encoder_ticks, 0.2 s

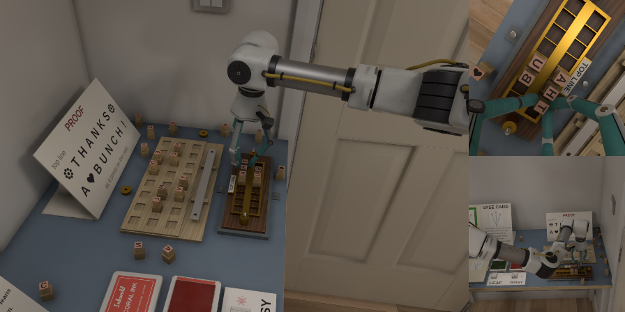R joints 33 51 -34 75 59 -86 -18, 558 -526 51, 3 4 -100, 89 45 4, 10, tips 0 -19 201, 6 5 201, -6 5 200. Torso joints 489. Base. Camera 234 145 691, 35 -68 -64, -87 -49 5
2429,2628,1662,2904,2725,1075,1838,10,0,-19,201,6,5,201,-6,5,200,489,0,0,2048

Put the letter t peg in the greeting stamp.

2429,2627,1662,2902,2725,1075,1836,0,0,-20,199,8,2,200,-9,3,200,489,0,0,2048
